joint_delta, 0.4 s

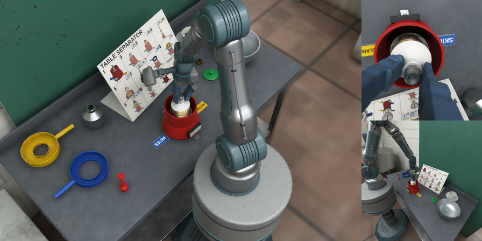R joints 35 19 132 17 30 -12, 372 -192 186, 9 12 -99, 60 78 15, 29. Torso joints 223. Base. Camera -122 645 1442, 28 -49 -82, -87 -49 0

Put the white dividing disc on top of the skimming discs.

R500501501500500500511 B500500500
